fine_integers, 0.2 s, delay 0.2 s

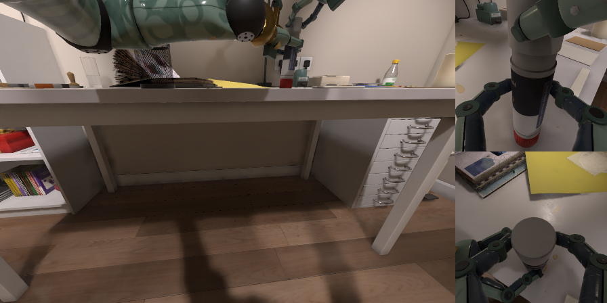R 553 214 884, 20 81 -55, 97 -24 1, 27, tips 0 -17 94, 0 21 93. L 551 212 834, 98 -12 -15, -12 -99 0, 25, tips 0 18 96, 0 -18 96. Head 39 23. Camera 118 59 753, 72 58 -39, 63 -78 0
55260,21362,88382,-18427,-14594,-10041,2673,0,-1702,9363,0,2061,9336,55121,21249,83385,23190,-1424,19892,2539,0,1829,9618,0,-1800,9617,6763,3997

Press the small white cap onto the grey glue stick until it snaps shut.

55441,21392,87339,-18533,-14600,-9945,1205,0,1817,6665,0,-2520,5053,55140,21263,83390,23192,-1411,19890,1023,0,431,9118,0,304,8817,6763,3991
